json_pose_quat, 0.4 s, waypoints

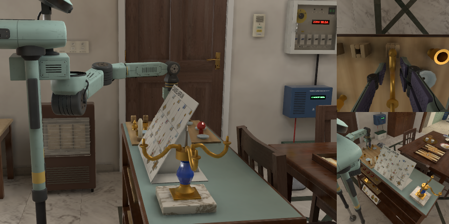R 747 386 47, 0 0 -100, 99 -12 0, 30. Base. Camera 139 -1622 515, 28 94 -21, 96 -28 2
{"arm": {"position": [0.747, 0.386, 0.047], "rotation": [0.000, -0.748, -0.664, -0.001], "gripper": 0.030}, "base": [0.000, 0.000, 0.000]}

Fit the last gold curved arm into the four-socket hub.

{"arm": {"position": [0.747, 0.386, 0.048], "gripper": 0.000}}
